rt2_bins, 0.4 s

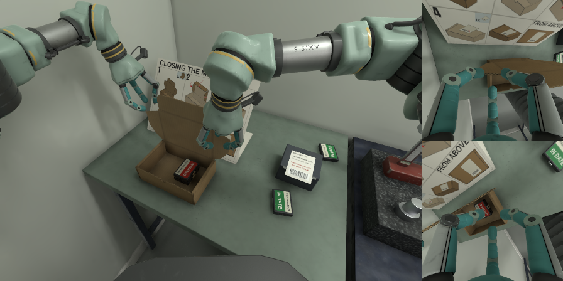R 481 -28 212, 25 6 -97, -97 1 -25, 32, tips 0 -25 146, 20 12 145, -21 12 145. L 656 193 222, 3 -30 -95, 5 -95 31, 36, tips 0 26 147, 22 -13 146, -22 -13 146. Base. Camera 110 -1 571, 72 -2 -69, -2 -100 0

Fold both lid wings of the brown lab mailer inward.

0 156 113 131 119 118 202 191 128 128 128 130 129 129 127 128 129 128 128 128 128 128 128 191 128 128 128 128 128 128 128 128 128 128 128 128
